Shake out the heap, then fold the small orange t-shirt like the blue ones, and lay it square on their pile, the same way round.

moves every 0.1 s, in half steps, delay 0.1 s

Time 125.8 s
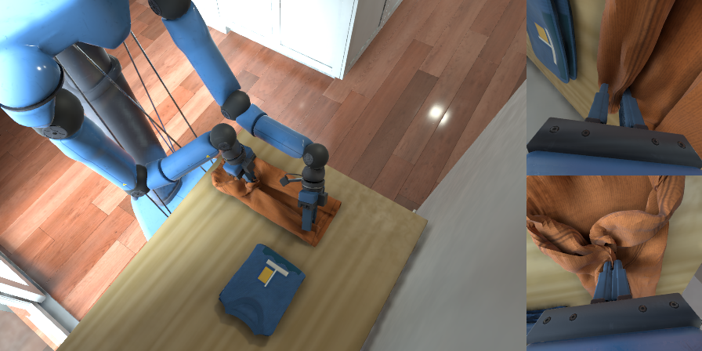C562 R473776392527596490555493583003e387754382 L518780352492575435545561565021e462742442

L505478519504500497506
R500502502 L503476522504502497500
L503476522504502497500
R500502500 L505480519506502499500
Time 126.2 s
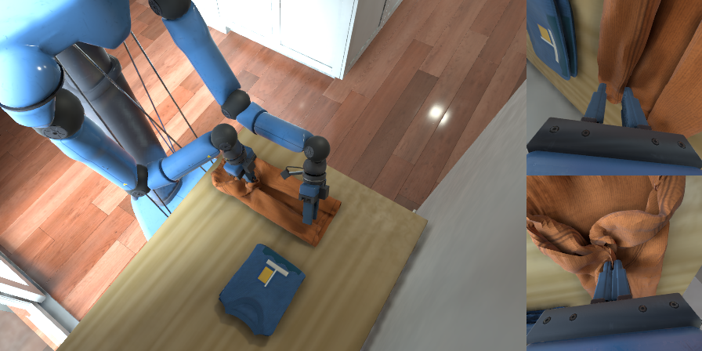C562 R473777392526596490555494583003e387754382 L519776356493577437546559566027e462742443

R500502500500500502500 L505482517506502499504
R500502500 L506484513504504497500
R500502500 L506488511506506497500
L506490511505508495500
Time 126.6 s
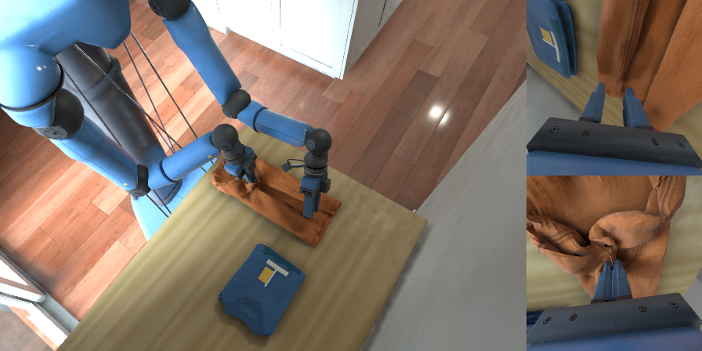C562 R473777392525596490555494583003e388754382 L520772360492579440548556567031e463742444

R500502502 L508490511505510495503
R500502502500500502500 L510492511507512495500
R500502500 L510492511507516493500
R500502500 L512494510507518493500
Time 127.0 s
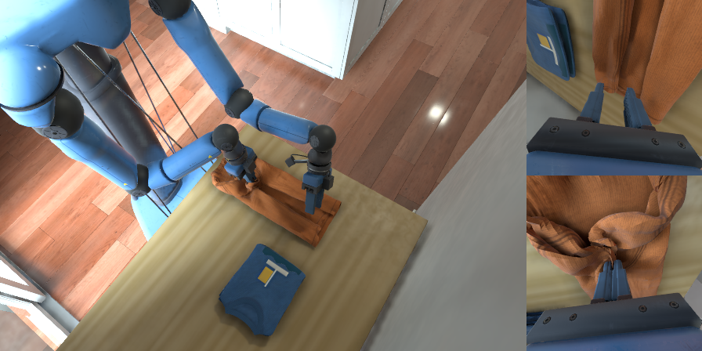C562 R474778392524596490555494583003e388754382 L521770362491583444555551566034e465740442

R500502500 L514494512509520493503
R500502502 L514494512509524491500
R500502502 L516494512509526491500
R500502500 L516496512511526490500
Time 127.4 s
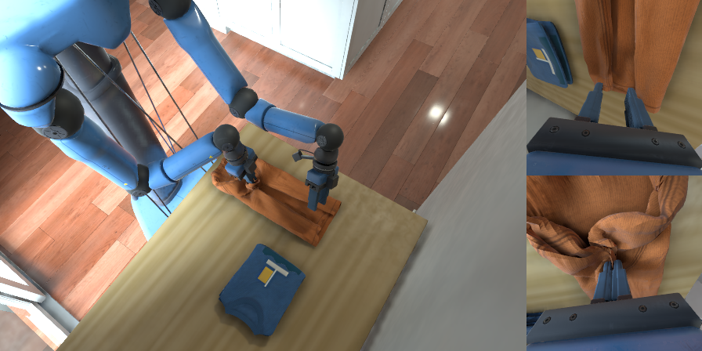C562 R474778392524597490555495583003e388754382 L524768365488586451569543559037e469737440

R500502500498500500500 L518496511511526490503
R500502500 L518496511509528491500
R500502502 L518496513508530489500
R500502502500500502500 L520498513510532488500
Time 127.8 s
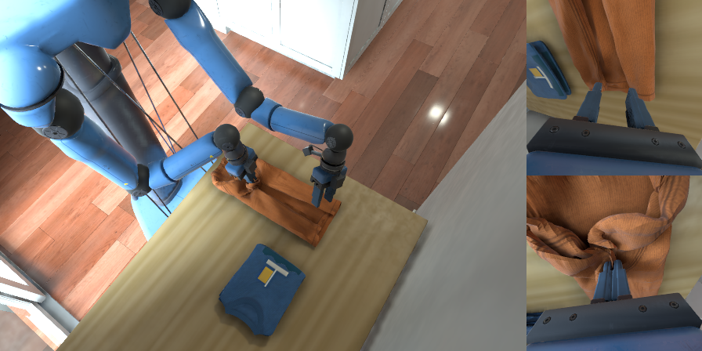C562 R474779392524596489555496583003e388754382 L528768367485591461582534546040e474732437

R500502500 L518498511510532488503
R502502500498500500500 L520498511510530488500
R502502502498500500500 L520498511510530488500
L520498511510532488500
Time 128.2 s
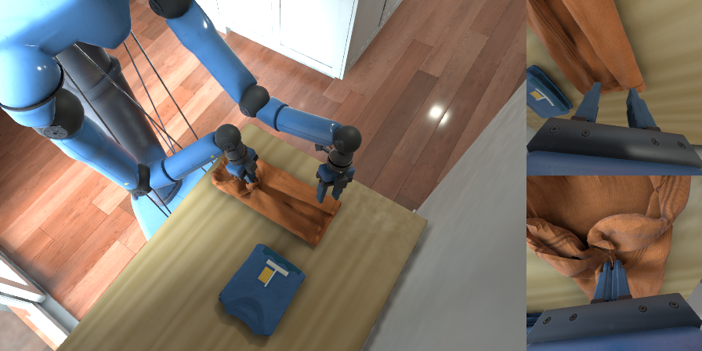C562 R474780392523597489555497583003e389754382 L533767370485595471594523526043e479727434

R500502500498500500500 L522498511510532488500
L522498509510530488500
R502502502 L520498509510530488504
R502502502500500502500 L520498509509528491500
